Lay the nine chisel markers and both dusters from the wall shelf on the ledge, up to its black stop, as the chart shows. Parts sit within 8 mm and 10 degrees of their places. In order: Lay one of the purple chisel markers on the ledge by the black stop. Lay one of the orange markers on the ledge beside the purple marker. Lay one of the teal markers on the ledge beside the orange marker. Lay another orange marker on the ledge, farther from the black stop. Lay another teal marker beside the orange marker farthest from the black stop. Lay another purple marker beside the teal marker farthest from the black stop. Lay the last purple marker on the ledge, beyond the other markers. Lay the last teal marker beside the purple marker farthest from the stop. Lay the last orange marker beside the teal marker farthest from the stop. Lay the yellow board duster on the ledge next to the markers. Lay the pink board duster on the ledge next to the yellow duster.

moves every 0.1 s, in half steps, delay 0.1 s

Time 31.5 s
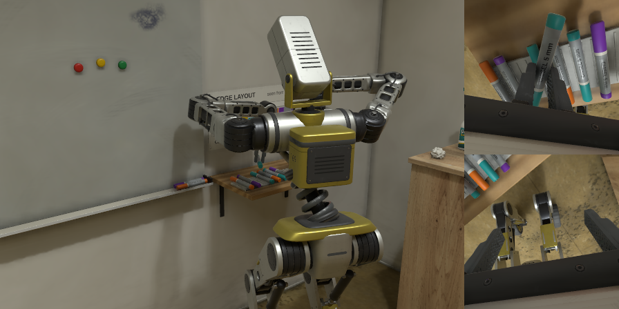C516 R580606662500600500597500522110e652552669 L526631685485599501599515499017e470569652

L420502472501534510500
L420504472501536510500
L420508472502536508500
L421508471502534508500
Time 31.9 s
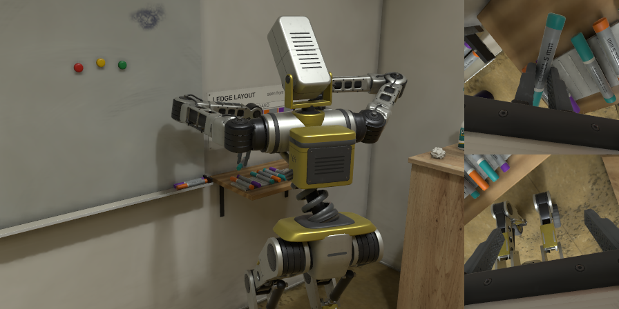C516 R580606663500600500597500522110e652553669 L508632679479598506594522473017e456568642

L421512471503534509500
L420514472505536508500e443500425
L419514471505536508500
L420514472505534508500
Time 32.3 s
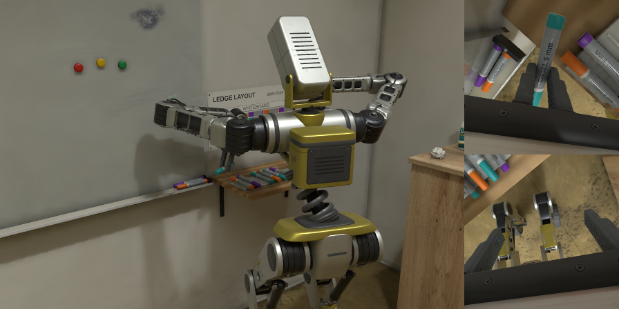C516 R580606663500600500597500522110e652553669 L491634673476596515582528450017e443569628

L420516472505534508500
L421516471506536506500
L423516472506534506500
L431514475506530506500
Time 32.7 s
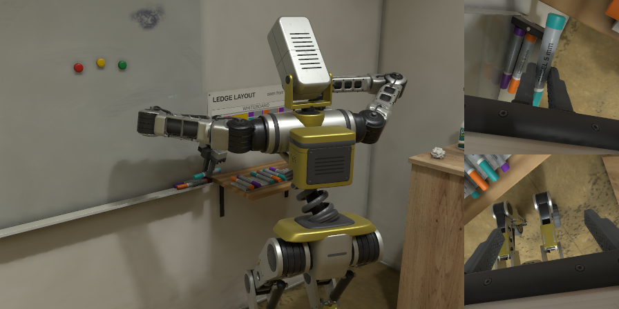C516 R580606663500600500597500522110e652553669 L473638667477594525564534431017e433573606

L459508486505518503500
L486502496502506501500
hold
L500500500
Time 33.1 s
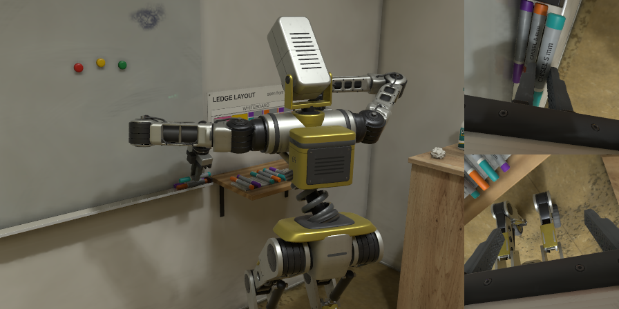C516 R580606662500600500597500522110e652553669 L464640663479593531553538424017e430576591

L500502500
L498514503
L495526508
L492530512e504498517
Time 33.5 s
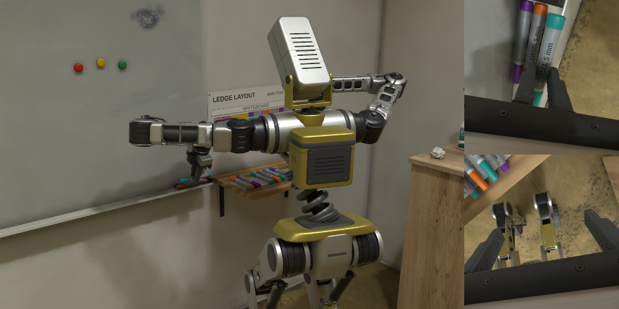C516 R580606662500600500597500522110e652553669 L464641663479593531553538424017e430577592

L496526514
L500518512
L503512509
L502504508
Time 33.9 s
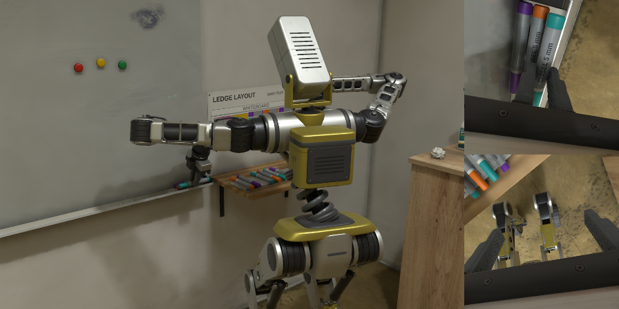C516 R580606663500600500597500522110e652552669 L463646666479593531553537424017e431577595

L501500503500500500510
L500500500500500500506
hold
hold
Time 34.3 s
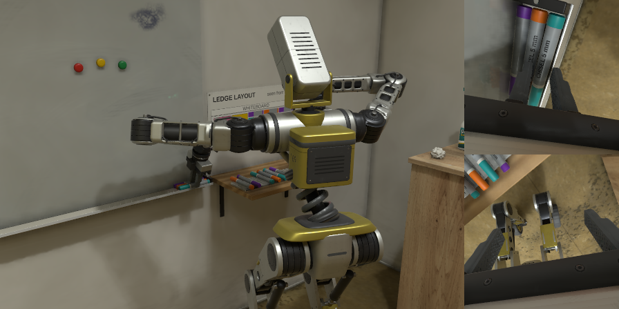C516 R580606662500600500597500522110e652553669 L463647667479593531553538424023e431577596

hold
hold
hold
L501494498
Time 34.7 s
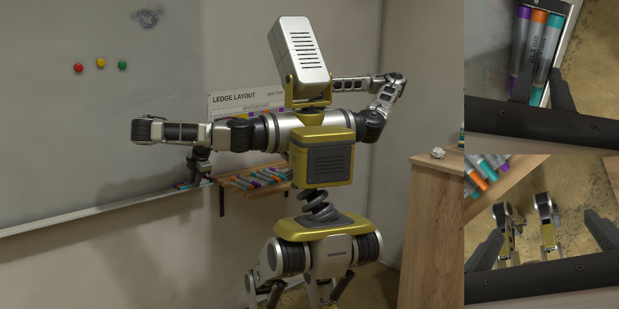C516 R580606663500600500597500522110e652552669 L463647667479593531553538424023e431577596

L505472492
L513448487498496499500
L525450487497482498500
L534464491493470496500
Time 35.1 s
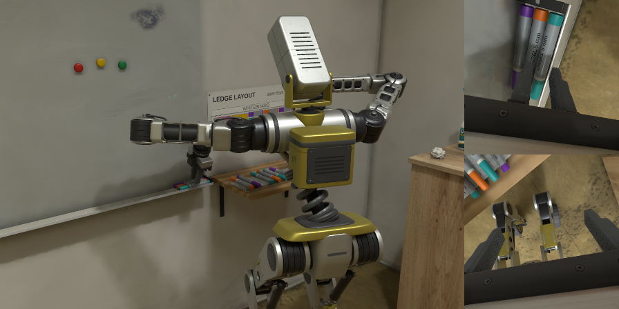C516 R580606662500600500597500522110e652552669 L464641665479593530554537424023e431575595

L539476494492464495500
L538482496494462494500
L537486498495462492500
L535488497494462491500
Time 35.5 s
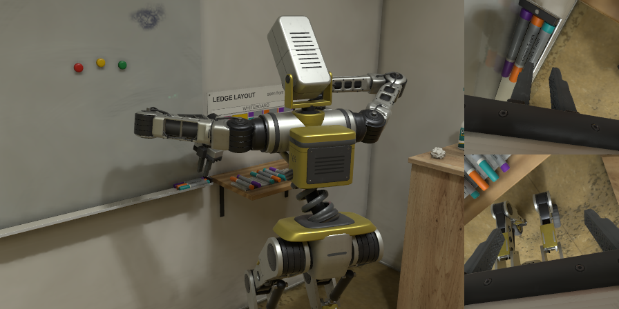C516 R580606663500600500597500522110e652552669 L472635664476595520573532439023e433572605

L535488497494462491500e519486545
L538490496495462492500e516482539
L537492498497462493500
L537494498497464491500
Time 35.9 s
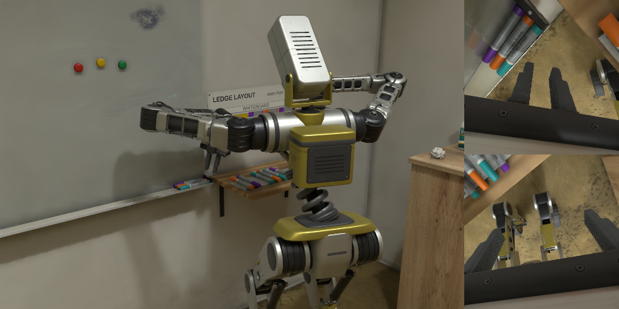C516 R580606662500600500597500522110e652552669 L480632663477597510589525462023e436569614

L538494496498464489500
L537498495499462490500
L535502497498462492500
L537506498499464490500
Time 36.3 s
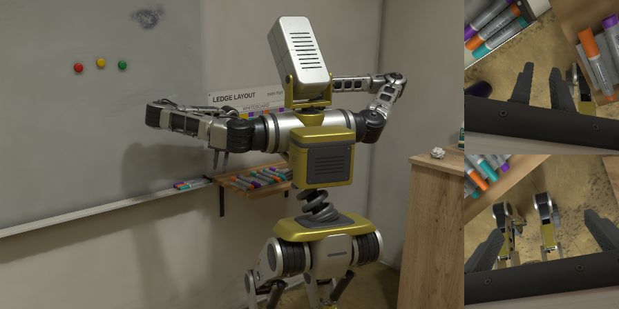C516 R580606663500600500597500522110e652553669 L488631663482598503598518488023e439568621

L537510498501464491500
L538512496501462491500
L538512496501462491500
L535514497502464489500
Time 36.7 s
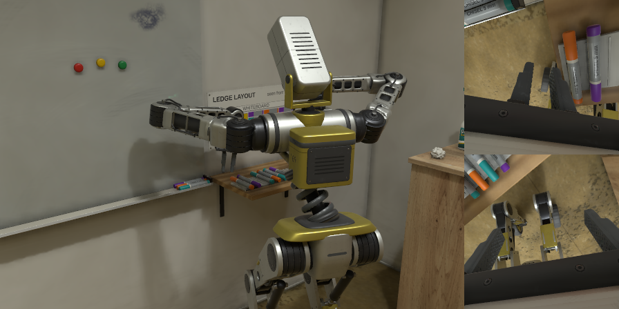C516 R580606663500600500597500522110e652553669 L497633662489599498598512516023e442570626

L537514498504464491500
L538514496504462491500e510500514
L538514496504462491500e509500513
L533512497504466493500e507506512
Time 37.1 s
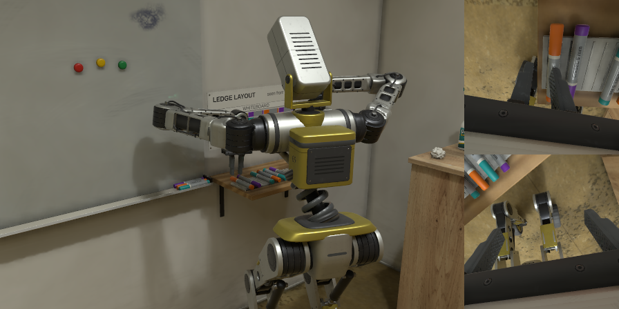C516 R580606663500600500597500522110e652553669 L505636661496600498590504543023e444571629

L521508497503478495500
hold
hold
hold
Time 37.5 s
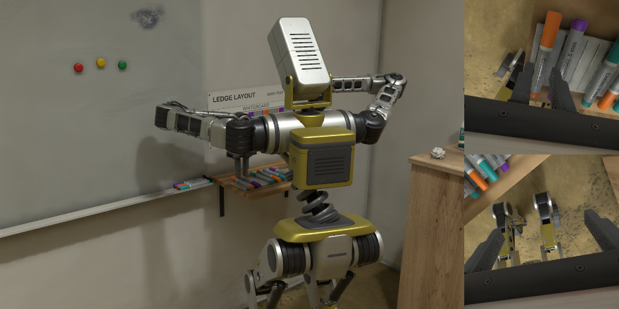C516 R580606663500600500597500522110e652553669 L510638661500600500582500558023e445572630

L501518503
L502534504500502500500
L501532503
L499522502
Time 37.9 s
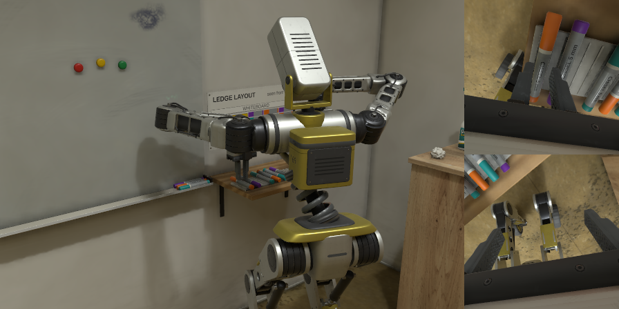C516 R580606663500600500597500522110e652553669 L510641661500600500582500557023e445574631

L500514500
L500510500
hold
hold
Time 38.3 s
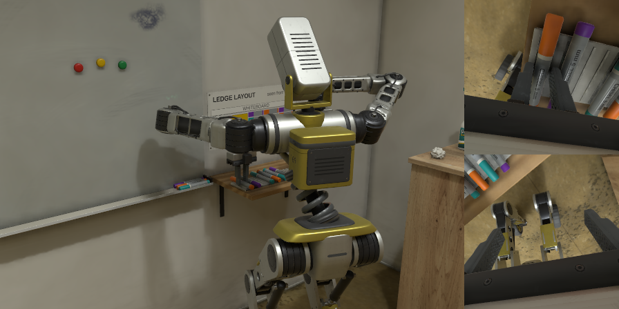C516 R580606663500600500597500522110e652553669 L510645661500600500582500557023e445576632

L500500500500500500489
hold
hold
hold
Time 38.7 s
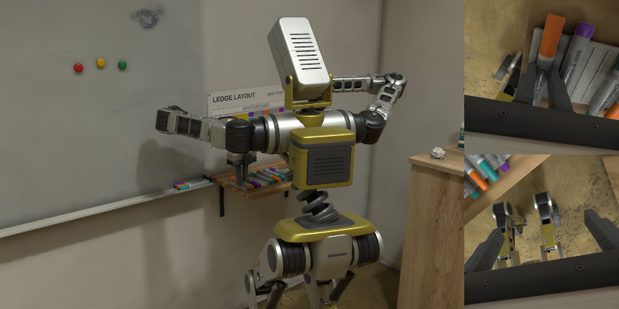C516 R580606663500600500597500522110e652553669 L510645661500600500582500557017e445576632

L500500500500500500494
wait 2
L500476500
L498452499500498500500
L481448497502488497500
L459460493504476493500
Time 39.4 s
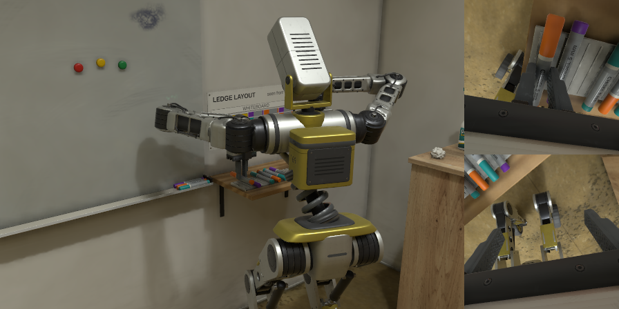C516 R580606663500600500597500522110e652553669 L509639661500600500581500558017e445574631

L446474491505468492500
L442486491507466493500
L440490490509466494500
L440490490509466494500
